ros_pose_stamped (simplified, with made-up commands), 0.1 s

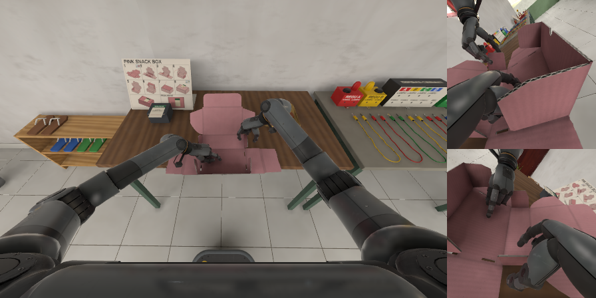R 643 -119 859, 0 0 -100, 32 95 0, 37, tips 17 9 124, 27 81 125, 6 44 75, -13 41 66. L 557 81 780, 5 -17 -98, -29 94 -18, 0, tips 35 -77 95, 30 -110 121, 6 -40 65, -13 -38 59. Base. Head 0 52. Camera 121 1 1425, 62 0 -78, 0 -100 0
right_pose: {position: {x: 0.6435, y: -0.1186, z: 0.8592}, orientation: {x: -0.163, y: -0.987, z: 0.000, w: 0.002}}
right_gripper: {position: 0.0365}
right_thumb: {thumb_x: 0.0170, thumb_y: 0.0091, thumb_z: 0.1237}
right_index: {index_x: 0.0266, index_y: 0.0806, index_z: 0.1251}
right_middle: {middle_x: 0.0056, middle_y: 0.0436, middle_z: 0.0746}
right_ring: {ring_x: -0.0131, ring_y: 0.0406, ring_z: 0.0663}
left_pose: {position: {x: 0.5566, y: 0.0811, z: 0.7796}, orientation: {x: -0.150, y: 0.985, z: -0.088, w: 0.013}}
left_gripper: {position: 0.0000}
left_thumb: {thumb_x: 0.0352, thumb_y: -0.0775, thumb_z: 0.0947}
left_index: {index_x: 0.0295, index_y: -0.1100, index_z: 0.1206}
left_middle: {middle_x: 0.0056, middle_y: -0.0401, middle_z: 0.0648}
left_ring: {ring_x: -0.0130, ring_y: -0.0376, ring_z: 0.0589}
base: {forward: 0.0000, left: 0.0000, turn_left: 0.000}
head: {pan: 0.000, tilt: 0.899}

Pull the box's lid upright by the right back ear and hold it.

right_pose: {position: {x: 0.6465, y: -0.1195, z: 0.8551}, orientation: {x: -0.163, y: -0.987, z: 0.000, w: 0.004}}
right_gripper: {position: 0.0318}
right_thumb: {thumb_x: 0.0170, thumb_y: 0.0121, thumb_z: 0.1237}
right_index: {index_x: 0.0266, index_y: 0.0756, index_z: 0.1251}
right_middle: {middle_x: 0.0056, middle_y: 0.0431, middle_z: 0.0747}
right_ring: {ring_x: -0.0130, ring_y: 0.0402, ring_z: 0.0658}
left_pose: {position: {x: 0.5549, y: 0.0838, z: 0.7614}, orientation: {x: -0.151, y: 0.987, z: -0.053, w: 0.007}}
left_thumb: {thumb_x: 0.0351, thumb_y: -0.0775, thumb_z: 0.0946}
left_index: {index_x: 0.0285, index_y: -0.0952, index_z: 0.1248}
left_middle: {middle_x: 0.0056, middle_y: -0.0401, middle_z: 0.0647}
left_ring: {ring_x: -0.0128, ring_y: -0.0377, ring_z: 0.0589}
